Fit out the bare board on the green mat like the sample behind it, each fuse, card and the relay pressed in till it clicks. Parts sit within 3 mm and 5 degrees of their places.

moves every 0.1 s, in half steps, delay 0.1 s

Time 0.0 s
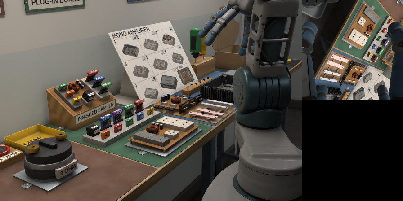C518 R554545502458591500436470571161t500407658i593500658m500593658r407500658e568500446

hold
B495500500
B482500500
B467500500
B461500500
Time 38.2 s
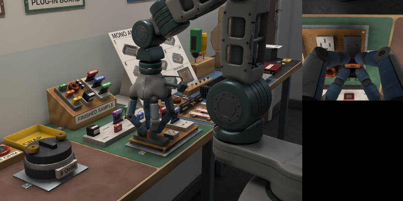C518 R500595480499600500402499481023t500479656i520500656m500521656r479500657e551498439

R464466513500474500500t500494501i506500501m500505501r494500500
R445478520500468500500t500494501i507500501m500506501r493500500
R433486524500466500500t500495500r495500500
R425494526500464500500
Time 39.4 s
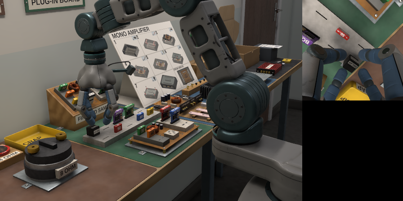C518 R461594494500600499440499420038t500472657i528500658m500529657r472500657e520508458

hold
R498500501
hold
R500500500
R492504498
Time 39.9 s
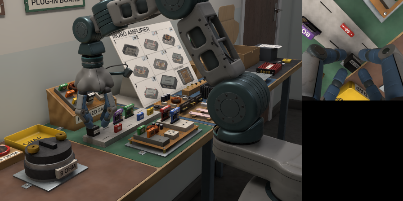C518 R460595495500600499443499418038t500472657i528500658m500529657r472500657e519509459

R482510496
R482518496500498500500
R490524499
R497520499
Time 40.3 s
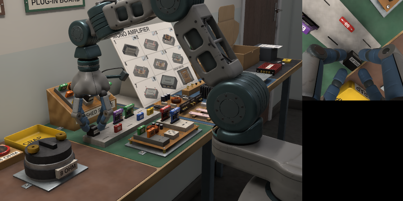C518 R457599494500600499444499417038t500472657i528500658m500529657r472500657e516510460

R500512500
R500506500
hold
hold
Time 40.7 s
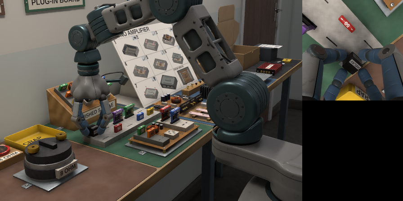C518 R457600494500600499444499417038t500472657i528500658m500529657r472500657e516511460

Rt500504500i496500500m500497500r503500500
Rt500512500i488500500m500489500r511500500
Rm500489500r511500500
Rt500506497i490500496m500490496r510500496
Rt500517489i474500483m500474484r526500484
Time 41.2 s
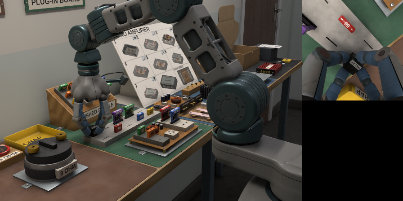C518 R457600494500600499444499417024t500479658i521500659m500522658r478500658e516511460

Rt500528481i459500468m500459469r541500469
R500498500t500530479i455500463m500455464r545500464
R500484500r544500464
R502466499t500529480m500456464
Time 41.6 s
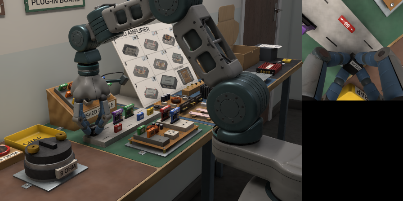C518 R457599494500600499444499417021t500481656i520500657m500521657r480500657e516511460

R519450496t500529481
R538442495
R570450493
R594464488
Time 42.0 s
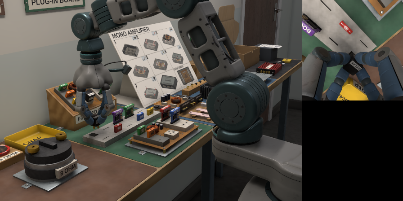C518 R463589493499600500444499417021t500481656i520500657m500521657r480500656e525505456

R611480486
R614490486497500499500
R614496486496500500500
R613500485
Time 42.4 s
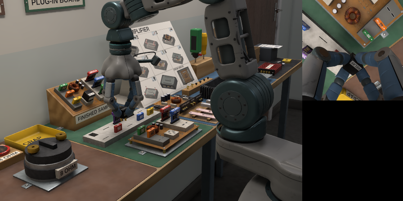C518 R486586490499600499444499417021t500481656i520500657m500521657r480500656e545499450

R613506485497500499500
R609514485
R585526489
R555534492
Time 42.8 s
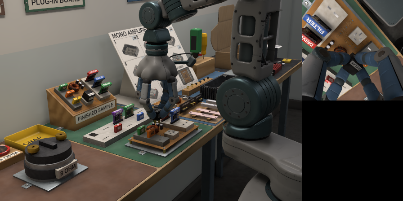C518 R511589486498600498444497417021t500481656i520500657m500521657r480500656e562499442

R526528497
hold
hold
hold
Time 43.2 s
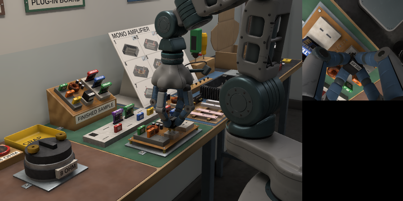C518 R514592486499600498444497417021t500481656i520500657m500521657r480500656e563499442

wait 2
R500502500t500528482m500455463r544500464
R501506502
R501508502
R501510502
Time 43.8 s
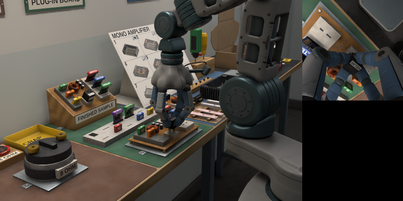C518 R514593486499600498444497417021t500481656i520500657m500521657r480500656e563499443

R500510500
R500510500
R500512500
R500514500
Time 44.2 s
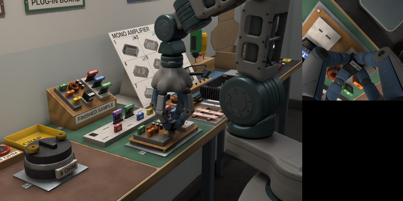C518 R514595486499600498444497417021t500481656i520500657m500521657r480500656e562498443

R500516500
R500518500
R500522500
R500526500t500529480m500456464
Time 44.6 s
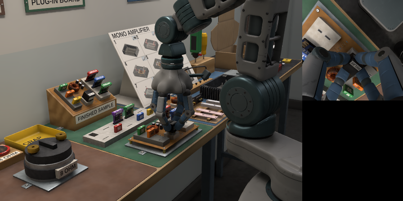C518 R514596486499600498444497417021t500481656i519500656m500521656r480500656e561498444

R500528500
R500524500
R500522500
R500518500
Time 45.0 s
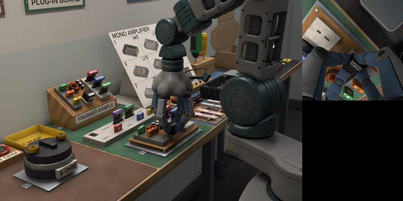C518 R514597486498600498444497417021t500481655i520500656m500521656r480500656e561498444

R500512500
R500508500
R500502500
R500498500
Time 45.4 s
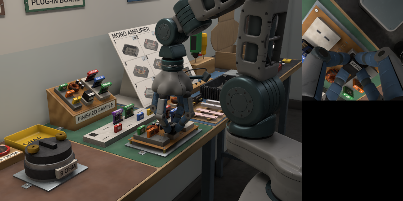C518 R514597486499600497444497417021t500481655i520500656m500521656r480500656e561499444

R500496500
hold
hold
R500500500
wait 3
Rt500519489i470500481m500470481r529500481
Rt500503499i495500498m500495498r505500498
Rt500498500i502500500m500502500r498500500
Rt500497500i504500500m500503500r497500500
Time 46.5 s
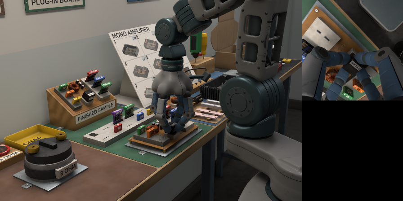C518 R514597486499600497444497417024t500480656i521500657m500522657r479500657e561498444

Rt500497500m500503500r497500500
Rt500498500
Ri502500500r498500500
Rt500498500i503500500m500502500r498500500
R500494500t500497501m500502500r497500500
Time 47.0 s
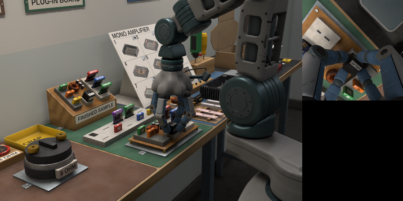C518 R514597486499600498444497417030t500476656i525500657m500525657r475500657e561498444

R500478500t500497501i503500500
R495462507500506500500t500497501m500502500
R483458523500520500500i501500501r499500501
R469464543500530500500
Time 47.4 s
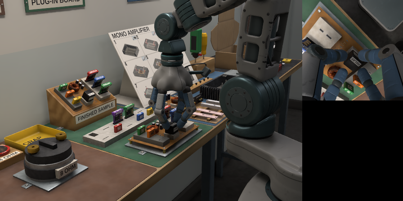C518 R513590488499600498439497421037t500472657i528500657m500528657r472500657e562498443

R454476560499534498500
R445486574501536497500
R440494582502536499500
R439498580503534501500
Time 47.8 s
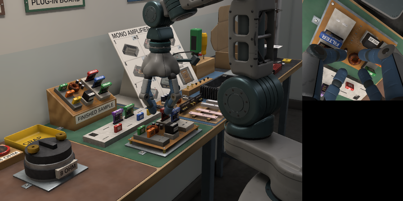C518 R503586501500600498422498437037t500472657i528500658m500528657r472500658e549499454

R441500579503534501500
R441504579503536501500
R443508578503536501500
R450514570503534501500
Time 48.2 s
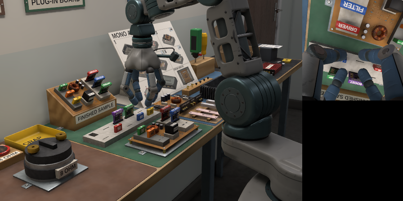C518 R491586518499600499409499459038t500472657i528500658m500528657r472500658e536505468

R464522550502534499500
R477524529503530501500
R489514513503516501500
hold
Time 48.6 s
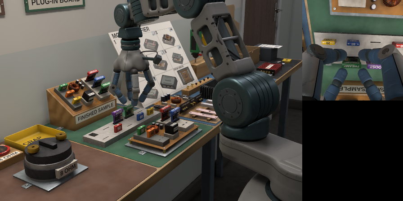C518 R484591528500600499402500481038t500472657i528500658m500528657r472500658e529511474

hold
R490506503
R482514508
R483522507
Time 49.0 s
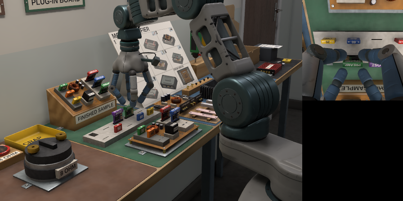C518 R483592529500600500402500481038t500472657i528500658m500528657r472500658e528512475

R493522504
R498516501
R500512500
hold
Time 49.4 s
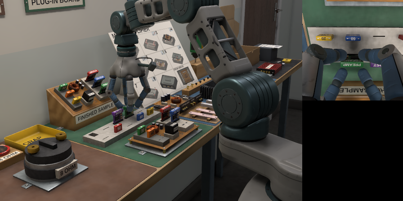C518 R481596530500600500402500481038t500472657i528500658m500528657r472500658e527513476

hold
hold
Rt500511501i488500500m500489501r513500500
hold
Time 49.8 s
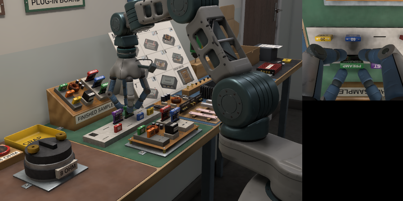C518 R481596529500600500402500481033t500474658i526500658m500526657r474500658e527513476

Rt500510500i494500499m500489500r506500499
Rt500501499i499500499m500497499r501500499
Rt500513493i480500490m500481490r521500489
Rt500524485i464500477m500466477r536500476
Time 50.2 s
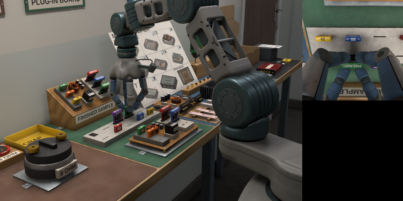C518 R481596530500600500402500481019t500481657i519500657m500519658r481500657e527513476

Rt500532478i455500463m500456463r546500462
Rt500531478i455500462m500456462r546500461
R500490500
R500472500r545500462
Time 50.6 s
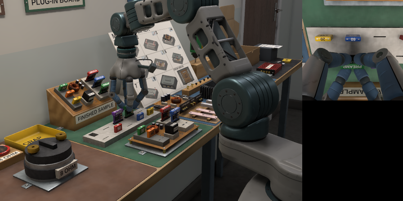C518 R481595530500600500402500481015t500484656i516500656m500517657r483500657e527513476

R503452498
R509436495
R523428485
R546428472
